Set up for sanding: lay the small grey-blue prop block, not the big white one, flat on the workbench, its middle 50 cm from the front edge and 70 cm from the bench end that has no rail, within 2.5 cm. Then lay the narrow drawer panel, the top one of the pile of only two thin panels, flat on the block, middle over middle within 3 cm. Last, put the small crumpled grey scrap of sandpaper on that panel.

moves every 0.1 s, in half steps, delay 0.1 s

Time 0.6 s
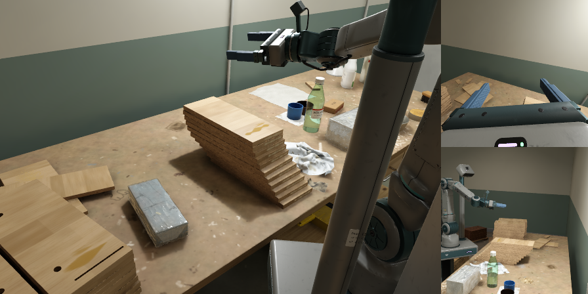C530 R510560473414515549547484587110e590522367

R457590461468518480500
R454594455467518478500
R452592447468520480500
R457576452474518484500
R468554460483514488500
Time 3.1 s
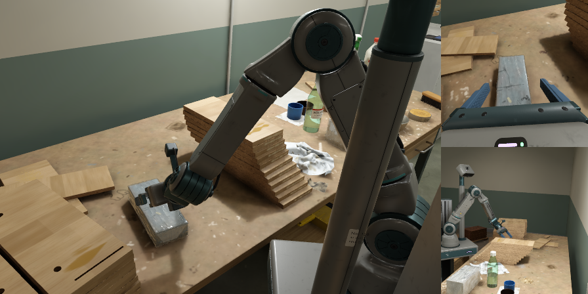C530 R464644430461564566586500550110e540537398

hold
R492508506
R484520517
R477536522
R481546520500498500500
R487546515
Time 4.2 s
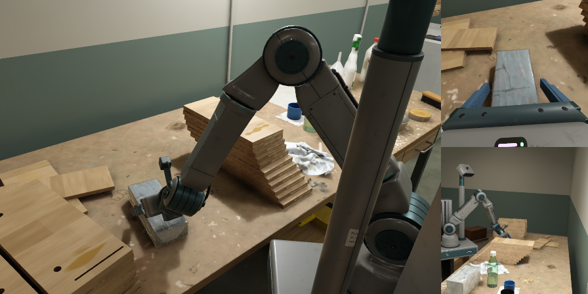C530 R459656435461565566586500551110e530545404

R500498500500500500460
R500500500500500500460
R501500502500500500490
R501498502500500500490
R498490505500500500490
R496478511
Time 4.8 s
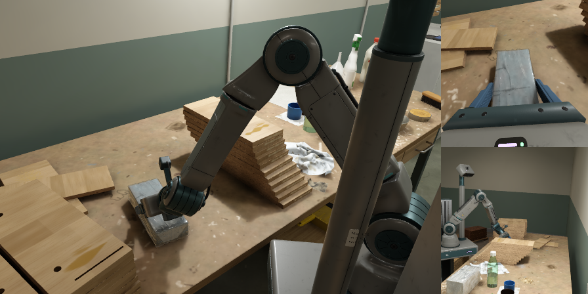C530 R459656435461565565586500551088e530545404

R493462519e519482489
R493450521501500502500
R493450521
R493458519
R496472511
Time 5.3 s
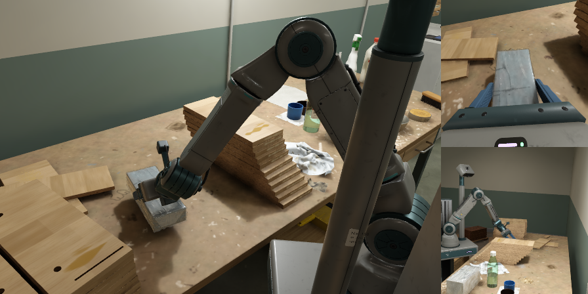C530 R458647439461565565586500551088e535541402

R498486505
hold
hold
hold
R493496521501492502500
R481496547501482502500
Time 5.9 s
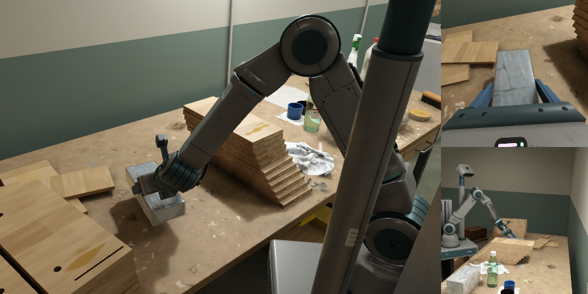C530 R457645441461565565586500551088e537540402

R470498576500472500500
R461498590500466500500
R459496600500464500500
R458496602501464502500
R459496600501462502500
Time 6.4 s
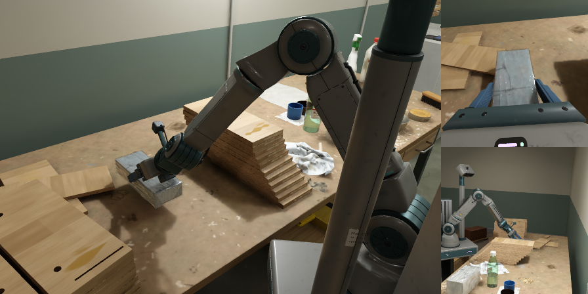C530 R449645458446565554571500570088e539543413

R459496600501462502500
R460494601500462500500
R460496601500462500500
R460504597501462502500
R466518590501466502500
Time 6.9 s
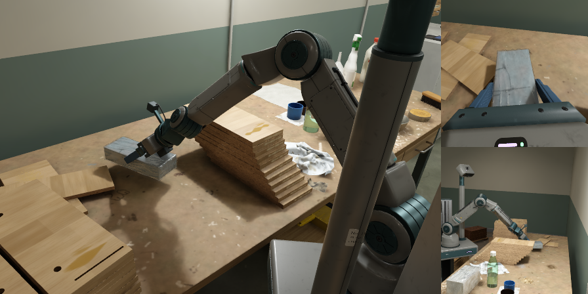C530 R438645483432565534545500589088e542554433

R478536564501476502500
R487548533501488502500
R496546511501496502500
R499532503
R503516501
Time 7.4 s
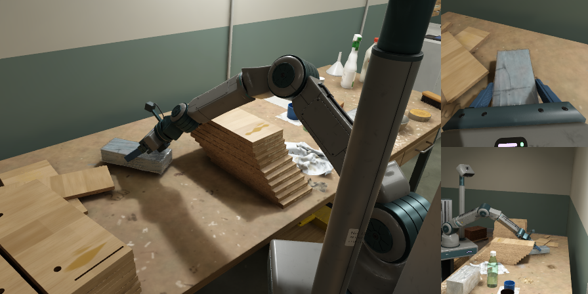C530 R433653497427565522528500596088e542571448

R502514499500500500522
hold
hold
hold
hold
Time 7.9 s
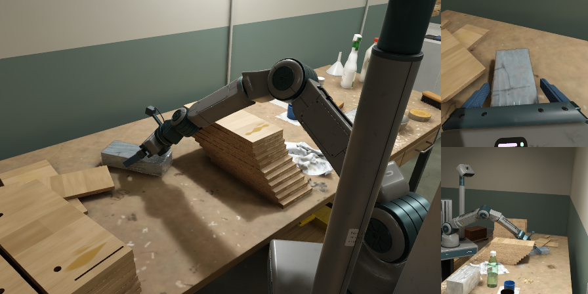C530 R433657497426564522528500596110e543573449

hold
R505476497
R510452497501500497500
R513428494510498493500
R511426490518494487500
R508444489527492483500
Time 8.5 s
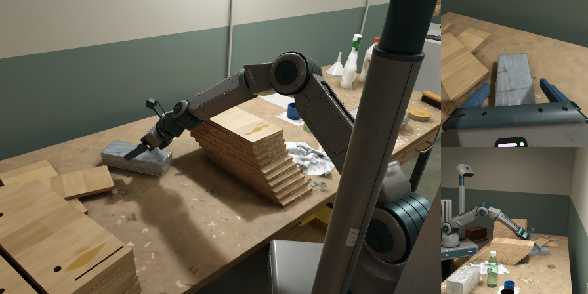C530 R435649496427565523528497596110e543567445

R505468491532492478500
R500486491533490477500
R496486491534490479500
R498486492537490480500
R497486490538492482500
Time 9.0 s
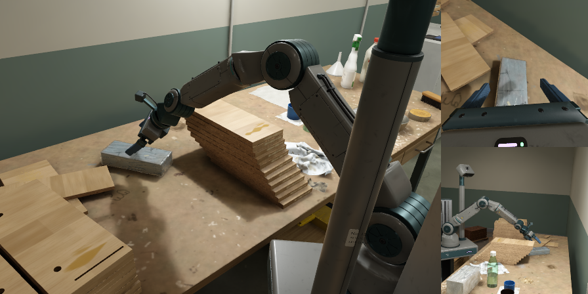C530 R435640494436569535517468593110e534556428

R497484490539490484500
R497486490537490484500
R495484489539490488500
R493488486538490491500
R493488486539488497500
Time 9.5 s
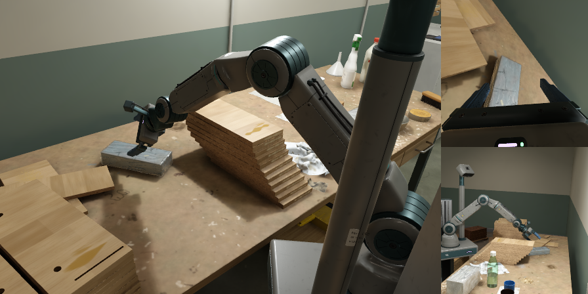C530 R434636491442563551503438579110e525553413

R493490486538486501500e484500468
R491492482536484509500e491502486
R488496479532480516500e498504505
R489500477527476516500e508506525
R489502472524470513500e512506534
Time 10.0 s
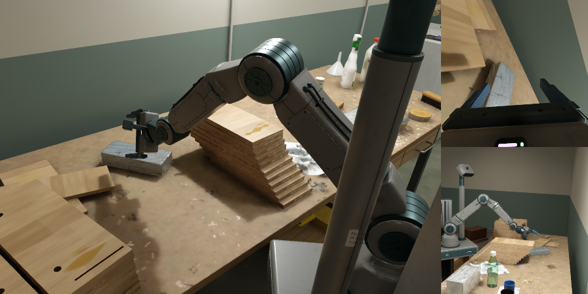C530 R432634487432542560498417555110e522553407

R487504464521466507500e515506535
R489506463519462502500e514506533
R489508463517462498500
R489506463516462497500
R489508463515460495500
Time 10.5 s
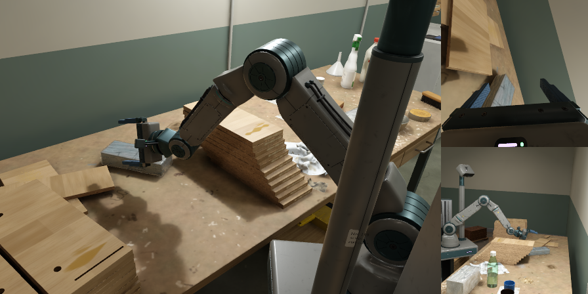C530 R429635479415528545489408537110e525555414

R490510465514460491500
R492510464513462489500
R493510461514462489500e506504517
R493512463514462489500e502506514
R494512465513462489500
